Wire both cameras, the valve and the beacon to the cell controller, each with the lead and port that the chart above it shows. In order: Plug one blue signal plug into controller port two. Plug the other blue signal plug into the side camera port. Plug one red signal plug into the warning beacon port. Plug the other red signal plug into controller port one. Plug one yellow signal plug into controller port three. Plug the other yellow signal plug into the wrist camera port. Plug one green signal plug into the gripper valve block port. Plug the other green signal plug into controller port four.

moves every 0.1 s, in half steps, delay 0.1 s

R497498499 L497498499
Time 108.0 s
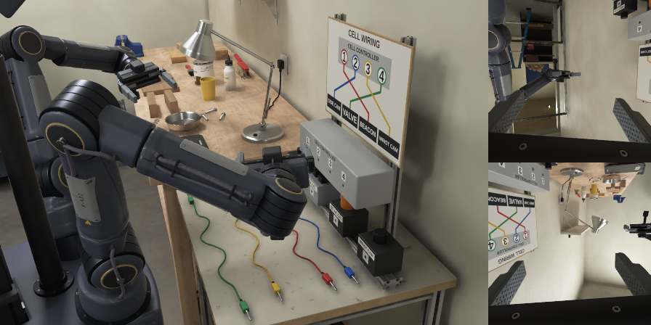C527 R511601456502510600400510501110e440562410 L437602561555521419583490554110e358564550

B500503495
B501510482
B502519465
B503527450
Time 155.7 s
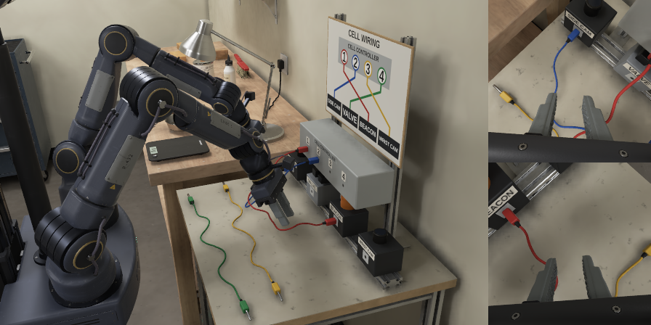C527 R521675507543589486459505409031e450574474 L503658577532587537581495442031e416567564

R444486467498538501500 L434524510501462502500
R450492466498540501500 L434524510501462502500
R462502463496540500500 L438524510502462504500
R476514458496538500500 L447530514500462504500
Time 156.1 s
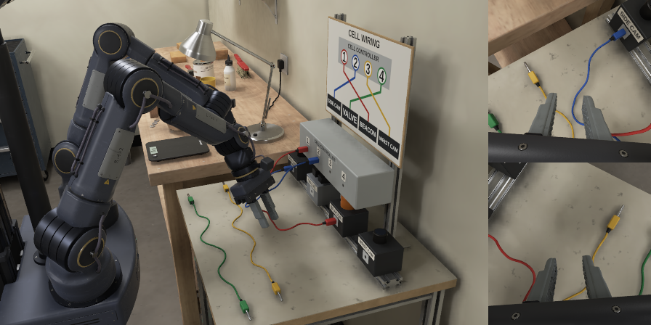C527 R509672501536589473435504424031e443570475 L488663579519587545594496467031e414566560

R489524454496538502500 L459536520499462503500
R503532450496538502500 L473542526501462502500
R510538446496538500500 L483548530501462502500
R512542447497536499500 L491552533501462502500e555534503
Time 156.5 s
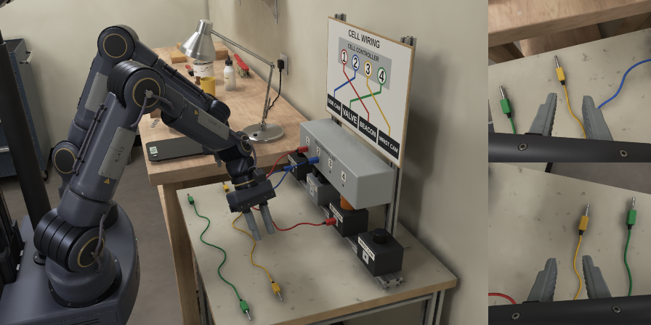C527 R507677491526588461416501446031e445573479 L480671584504587549600498496031e419568558

R512540447497536499500 L495552536501464502500
R509532458498528501500 L498542528501472502500
R505522469498520501500 L498530519500478500500
R501510484 L498514510500488500500
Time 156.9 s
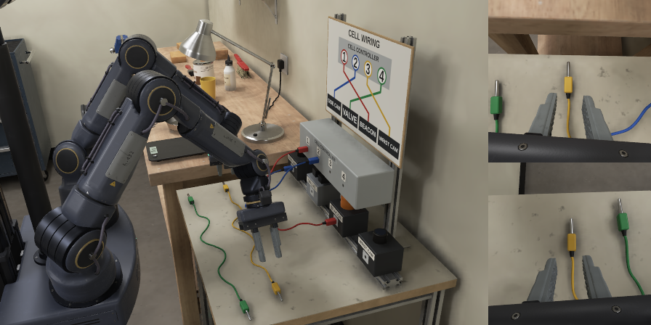C527 R510686480514587454404500470031e453579481 L479683591489587548597500523031e431576559

R499504494500504500500
hold
L499498498
hold
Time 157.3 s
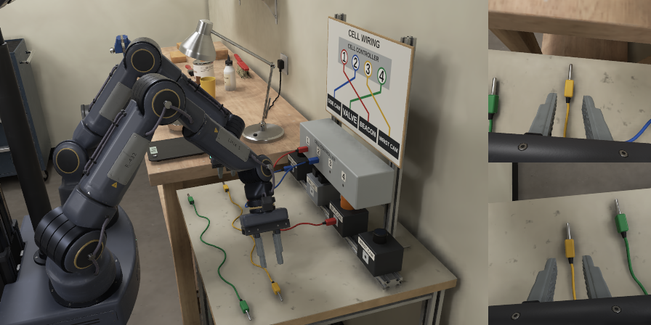C527 R510687478513587453403500474031e454580482 L479684592487587548596500527031e432576559

hold
R502512490 L496518506
R504528480 L494536516
R506544471 L492554524500502500500
R505548469 L491560527
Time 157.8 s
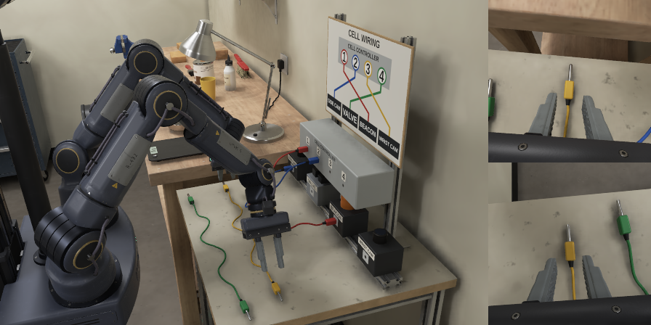C527 R511691476513587453404500474031e455581482 L478688594487587548596500526031e434578559

R504542476 L492550520
R502530486 L493536512
R499516494 L495518504
hold
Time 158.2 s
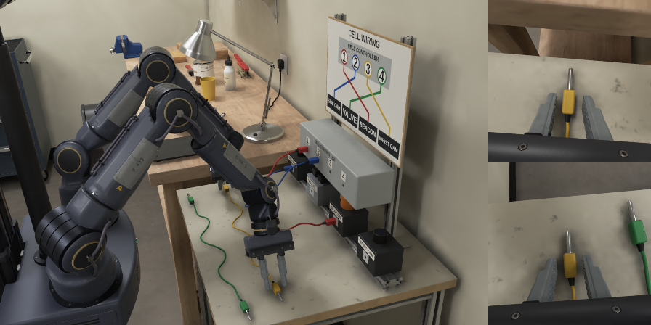C527 R512700472513587453404500474031e459586483 L477699598487587548597500526031e440584560

hold
R498498501499500498469 L498498501500500500469
hold
hold
